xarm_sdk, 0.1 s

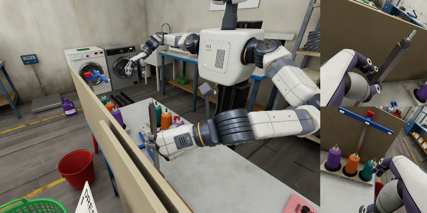R 459 -301 238, 25 22 -94, 96 -18 21, 73, tips 15 3 124, 24 91 126, 6 91 125, -10 40 66, -22 39 59. L 672 233 228, 1 -86 -50, -100 -1 0, 9, tips 15 -34 124, 23 -58 125, 5 -58 125, -10 -40 59, -21 -39 54. Camera 858 555 535, -48 -73 -49, -82 57 -4
right.set_servo_cartesian([459.3, -301.3, 238.1, 167.3, -14.6, 82.4])
right.set_gripper_position(650)
right.move_thumb(14.9, 2.5, 124.5)
right.move_index(24.0, 91.0, 125.6)
right.move_middle(6.1, 90.9, 125.1)
right.move_ring(-9.8, 39.8, 65.6)
right.move_little(-21.5, 39.2, 59.1)
left.set_servo_cartesian([671.9, 233.0, 227.7, -179.9, -59.8, -89.8])
left.set_gripper_position(77)
left.move_thumb(14.6, -34.4, 124.1)
left.move_index(23.1, -58.0, 125.3)
left.move_middle(5.4, -58.3, 125.3)
left.move_ring(-9.7, -39.9, 59.3)
left.move_little(-21.1, -39.0, 53.9)

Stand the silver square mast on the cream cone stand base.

right.set_servo_cartesian([459.3, -301.3, 238.3, 167.3, -14.6, 82.4])
right.move_thumb(14.9, 2.8, 124.5)
right.move_index(23.9, 91.4, 125.4)
right.move_middle(6.1, 91.1, 125.1)
right.move_ring(-9.8, 39.8, 65.8)
right.move_little(-20.9, 39.0, 58.3)
left.set_servo_cartesian([664.7, 221.5, 251.6, -179.9, -59.8, -89.8])
left.set_gripper_position(0)
left.move_thumb(17.0, -54.9, 116.3)
left.move_index(21.9, -48.1, 122.0)
left.move_middle(5.2, -49.0, 121.0)
left.move_ring(-9.8, -40.5, 57.6)
left.move_little(-20.9, -39.5, 52.9)
